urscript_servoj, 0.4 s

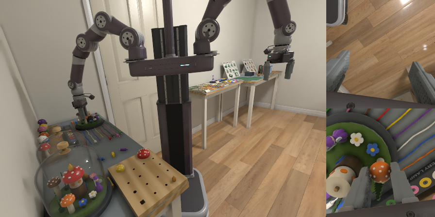R joints 98 55 52 46 0 28 -22, -3 -612 868, 0 0 -100, 97 23 0, 32. L joints 89 24 30 101 0 24 -89, 67 546 1058, 0 0 -100, 0 100 0, 94. Torso joints 882. Base. Camera 879 25 1199, -94 -10 -32, -8 99 -8
servoj([1.7175, 0.9632, 0.9028, 0.7963, -0.0005, 0.4801, -0.3758]) # right
rq_move(167) # right
servoj([1.5500, 0.4224, 0.5313, 1.7643, -0.0007, 0.4244, -1.5495]) # left
rq_move(0) # left
set_torso([0.882])
set_base([0.000, 0.000, 0.0000])

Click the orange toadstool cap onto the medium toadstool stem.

servoj([1.7171, 0.9944, 0.8926, 0.7795, 0.0005, 0.4779, -0.3760]) # right
rq_move(126) # right
set_base([0.000, 0.000, 0.0001])
